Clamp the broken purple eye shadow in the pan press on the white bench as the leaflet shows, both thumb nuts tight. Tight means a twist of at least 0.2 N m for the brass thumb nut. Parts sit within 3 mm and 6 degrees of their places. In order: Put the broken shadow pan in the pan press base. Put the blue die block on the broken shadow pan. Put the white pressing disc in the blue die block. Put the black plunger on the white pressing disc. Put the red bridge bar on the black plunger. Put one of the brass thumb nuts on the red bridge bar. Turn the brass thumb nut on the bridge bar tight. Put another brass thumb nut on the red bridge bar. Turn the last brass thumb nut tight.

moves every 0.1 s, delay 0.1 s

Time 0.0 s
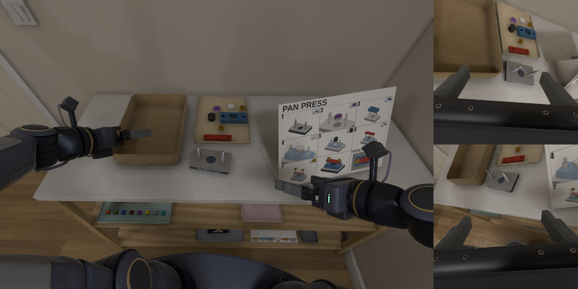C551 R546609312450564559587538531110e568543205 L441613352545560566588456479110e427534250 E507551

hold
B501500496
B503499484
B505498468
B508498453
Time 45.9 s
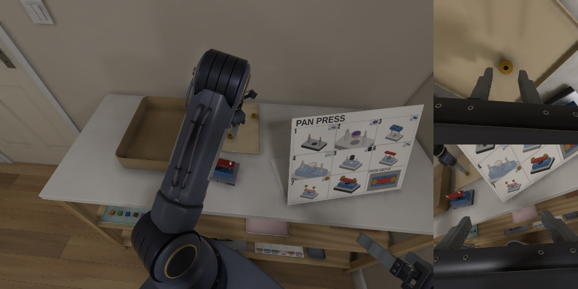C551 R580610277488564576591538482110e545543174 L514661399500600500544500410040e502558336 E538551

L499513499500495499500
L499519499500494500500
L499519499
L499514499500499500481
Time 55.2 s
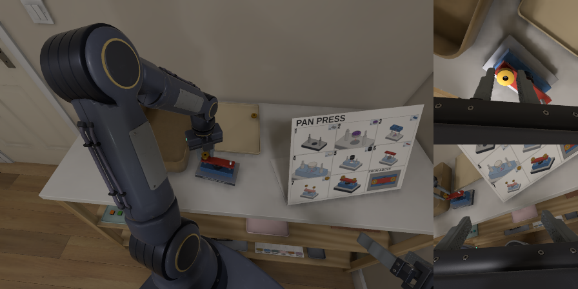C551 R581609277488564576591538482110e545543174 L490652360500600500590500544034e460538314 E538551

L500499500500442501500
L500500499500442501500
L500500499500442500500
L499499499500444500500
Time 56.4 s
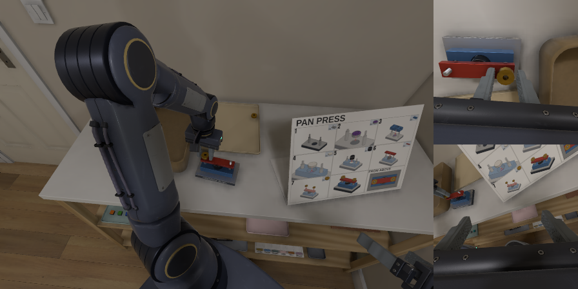C551 R581609277488564576591538482110e545543174 L489652360499600499402500521034e466536312 E538551

L500499499501442500500
L499499499500443500500
L499499499500443500500
L500500499500443500500
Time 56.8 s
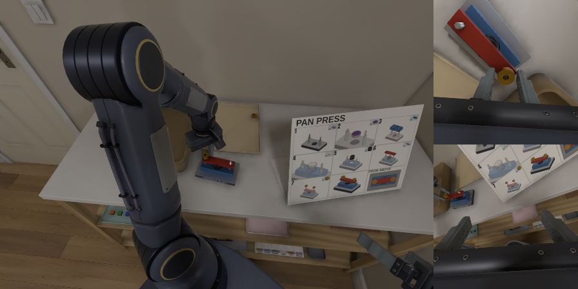C551 R581609277488564576591538482110e545543174 L489652361500600500418500443034e469536311 E538551

L500500499500442500500
L500500500500443500500
L500499500500442500500
L500499499500442500500
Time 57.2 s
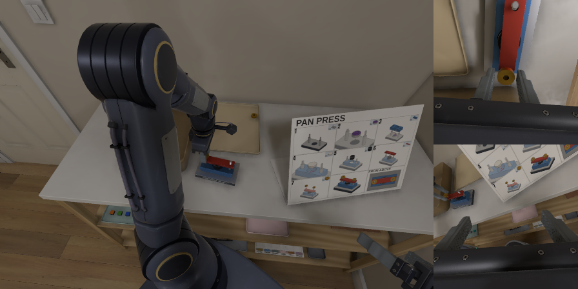C551 R581609277488564576591538482110e545543174 L490652360500600499486499401034e474535310 E538551

L500499499500442500500
L499500499500443501500
L499500500500443501500
L500500499500443501500
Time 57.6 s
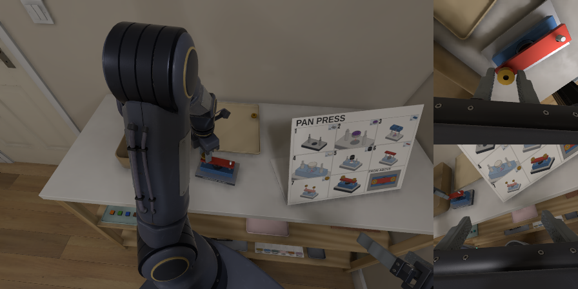C551 R581609277488564576591538482110e545543174 L489652360500600499563500423034e481535309 E538551

L500500499500442500500e545506492
L500500499501454500500e549509492
L500499501501477500500
L500499500500494500500
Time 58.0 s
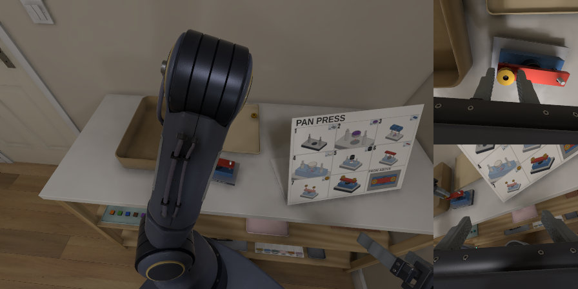C551 R580609277488564576591538482110e544543174 L489652360500600500599500483034e497537306 E538551

hold
hold
L499500499500501500486
hold
hold
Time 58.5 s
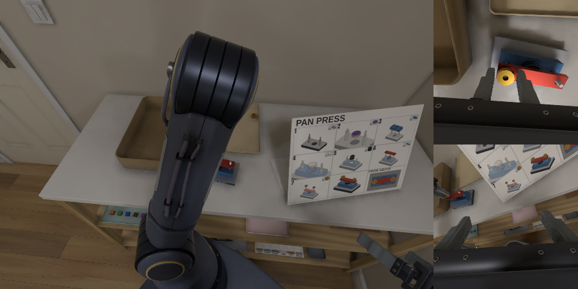C551 R580609277488564576591538482110e545543174 L489652360500600500599500484034e499538306 E538551

hold
hold
hold
L500499499500512500500e502501499
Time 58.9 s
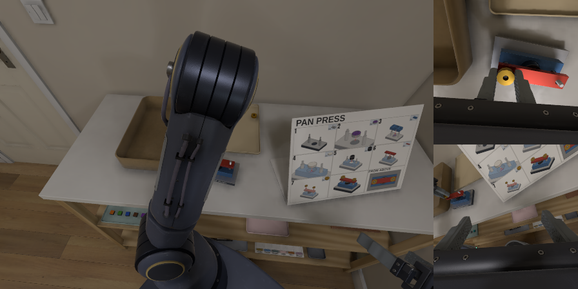C551 R580609277488564576591538482110e545543174 L489652360500600500599500484027e499538306 E538551

L500499499500534500500
L500499499500551500500
L499500499500557500500
L499500499500558499500
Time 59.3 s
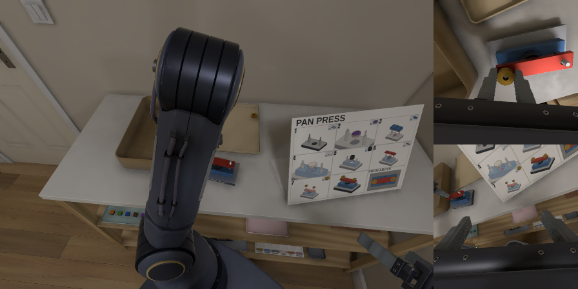C551 R581609277488564576591538482110e545543174 L490652360499600500578500438027e495537306 E538551

L499499499500558499500
L499499500500558499500
L499499500500557500500
L499499500500557500500
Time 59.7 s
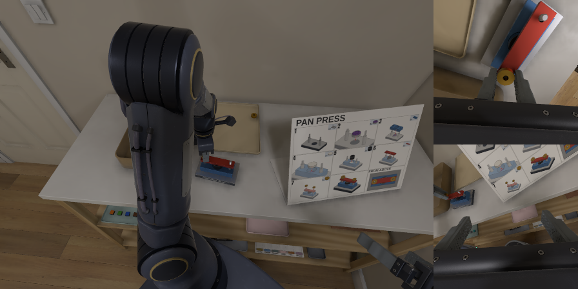C551 R581609277488564576591538482110e545543174 L490652360500600500508500400027e483535308 E538551

L499499500500558500500
L499499500499557500500
L499499500499557500500
L499499500500557500500
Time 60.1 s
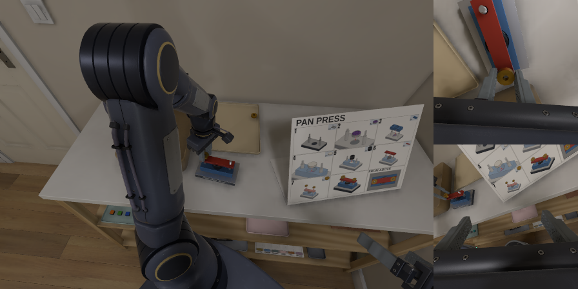C551 R581609277488564576591538482110e545543174 L490652360500600499432499427027e474535310 E538551

L500499500500558500500
L500499500500557500500
L500500500500558500500
L500499500500557500500
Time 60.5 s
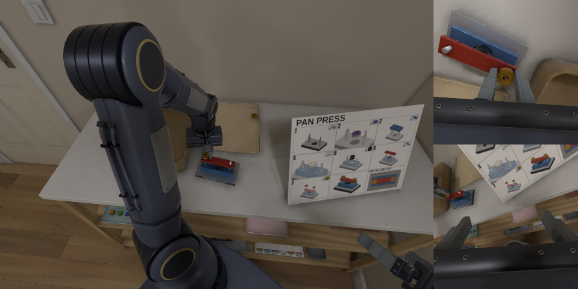C551 R581609277488564576591538482110e545543174 L490652360500600500400500501027e469536311 E538551

L500499500500557499500
L500499500500558499500
L500499500500556500500
L500499500500558500500
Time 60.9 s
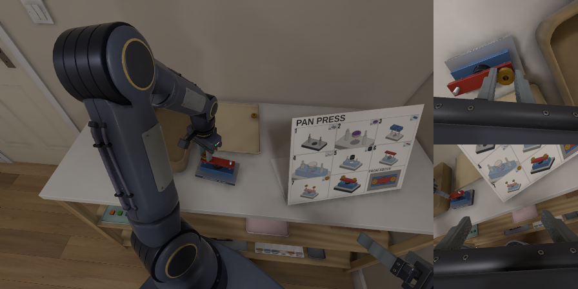C551 R581609277488564576591538482110e545543174 L490652360500600500433500574027e466536312 E538551

L500500500500557500500
L500500500500557500500
L500500500500558500500
L500500500500558500500
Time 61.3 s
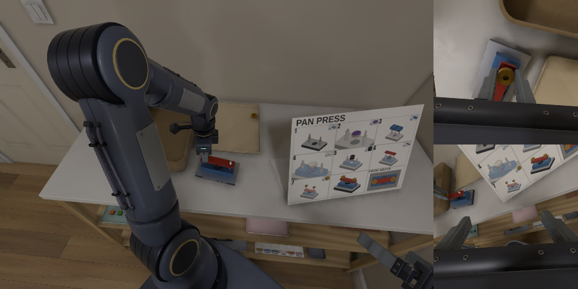C551 R581609277488564576591538482110e545543174 L490652360500600500508500600027e463537313 E538551

L500500500500558500500
L500500500500557500500
L500499500500558500500
L500499500499557500500
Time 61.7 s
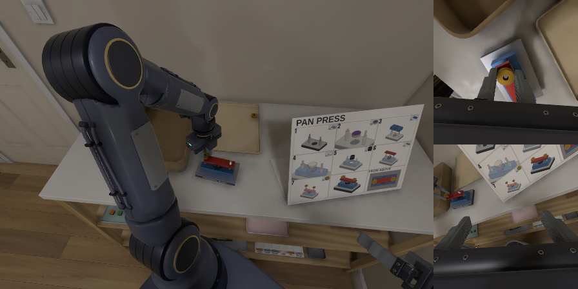C551 R581609277488564576591538482110e545543174 L490652360500600500579500562027e461538314 E538551

L500499500499557500500
L500499500500555500500
L500500500500554499500
L500499500500545499500
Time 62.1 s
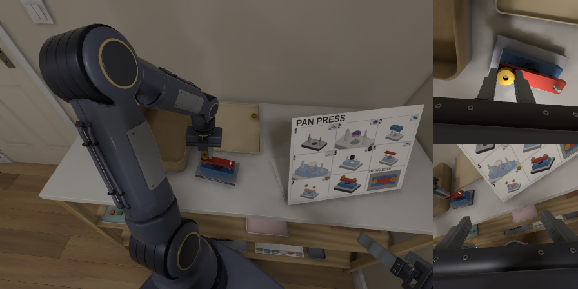C551 R581609277488564576591538482110e545543174 L490652360499600500599501485027e459538314 E538551

L500499500500525500500
hold
hold
L500499500501500500510
